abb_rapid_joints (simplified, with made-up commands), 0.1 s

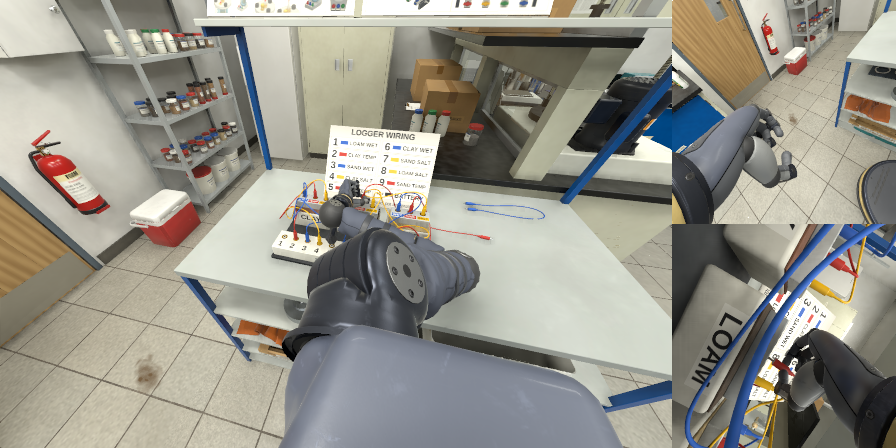R joints -47 35 50 122 -21 -88 -4, 121 -714 136, -71 -66 -24, 69 -72 -6, 0, tips 17 36 106, 19 56 107, 7 45 63, -11 43 56, -22 42 51. L joints 96 76 -85 102 114 -63 0, 499 299 244, -17 -30 -94, -86 51 -1, 14, tips 17 -27 107, 17 -68 108, 6 -43 74, -10 -41 66, -21 -39 60. Torso joints 715. Base. Head -76 42. Camera 70 -80 573, 18 -72 -67, -97 -24 0
T_ROB_R: MoveAbsJ [-47.0,35.2,50.0,122.1,-20.8,-87.8,-3.9], v10, fine, tool0;
T_ROB_R: g_MoveTo 0.0;
T_ROB_R: Set_thumb [17.5,35.5,106.3];
T_ROB_R: Set_index [18.8,55.6,107.3];
T_ROB_R: Set_middle [6.7,45.0,62.9];
T_ROB_R: Set_ring [-10.5,42.6,56.1];
T_ROB_R: Set_little [-21.9,41.8,50.6];
T_ROB_L: MoveAbsJ [96.0,76.1,-85.4,102.5,114.3,-63.3,-0.3], v10, fine, tool0;
T_ROB_L: g_MoveTo 13.9;
T_ROB_L: Set_thumb [17.4,-26.7,106.6];
T_ROB_L: Set_index [17.4,-67.7,107.9];
T_ROB_L: Set_middle [6.2,-43.4,74.0];
T_ROB_L: Set_ring [-10.1,-40.5,66.1];
T_ROB_L: Set_little [-21.5,-38.9,59.6];
Set_torso [714.7];
Set_base [0.0,0.0,0.0];
Set_head [-76.2,42.1];

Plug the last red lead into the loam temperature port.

T_ROB_R: MoveAbsJ [-46.4,35.4,48.9,122.0,-21.3,-88.4,-3.7], v50, fine, tool0;
T_ROB_R: Set_thumb [21.1,52.7,97.6];
T_ROB_R: Set_index [21.9,38.9,96.1];
T_ROB_R: Set_middle [6.8,45.1,62.8];
T_ROB_R: Set_ring [-10.7,42.8,55.8];
T_ROB_R: Set_little [-21.5,41.8,50.5];
T_ROB_L: MoveAbsJ [96.0,76.0,-85.4,102.4,114.2,-63.3,-0.1], v10, fine, tool0;
T_ROB_L: Set_thumb [17.5,-26.5,106.8];
T_ROB_L: Set_middle [6.2,-43.4,74.1];
T_ROB_L: Set_little [-20.6,-39.0,59.6];
Set_base [0.1,0.0,0.0];
Set_head [-76.1,42.1];
